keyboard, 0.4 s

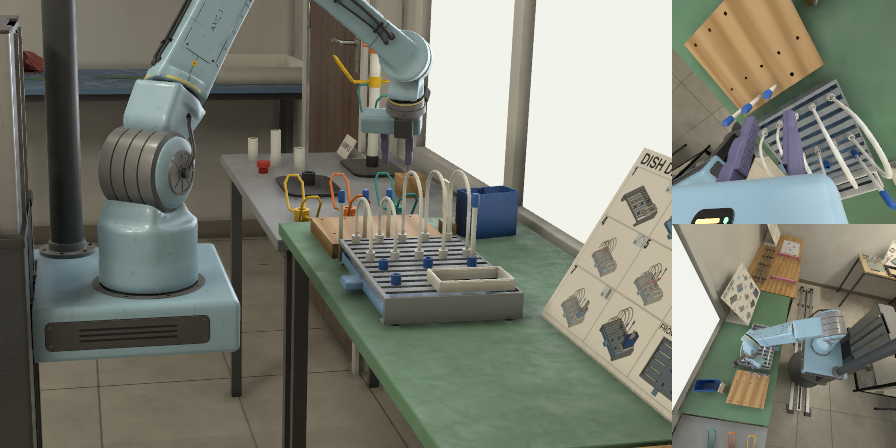R 133 380 1972, 5 95 30, 99 0 -16, 30. Base. Camera 538, 1 25 97, 100 -2 0

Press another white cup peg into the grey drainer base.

> a11 f38 w19 q3
